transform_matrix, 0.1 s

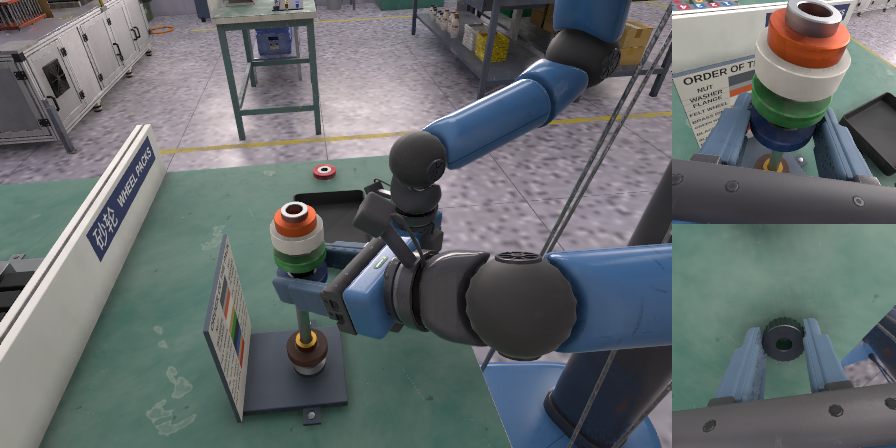R 307 -208 28, 0 0 -100, -95 -30 0, 35. L 513 -136 210, 40 -85 -35, -90 -43 0, 55. Camera 634 171 531, -36 -70 -62, -87 49 -4
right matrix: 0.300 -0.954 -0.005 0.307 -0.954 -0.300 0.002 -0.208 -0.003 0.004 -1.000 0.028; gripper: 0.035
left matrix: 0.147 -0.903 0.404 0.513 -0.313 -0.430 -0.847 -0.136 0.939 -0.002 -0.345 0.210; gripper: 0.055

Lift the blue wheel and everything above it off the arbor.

right matrix: 0.303 -0.953 -0.002 0.308 -0.953 -0.303 0.001 -0.207 -0.001 0.002 -1.000 0.018; gripper: 0.000
left matrix: 0.147 -0.902 0.406 0.513 -0.310 -0.431 -0.847 -0.104 0.939 -0.002 -0.343 0.210; gripper: 0.045
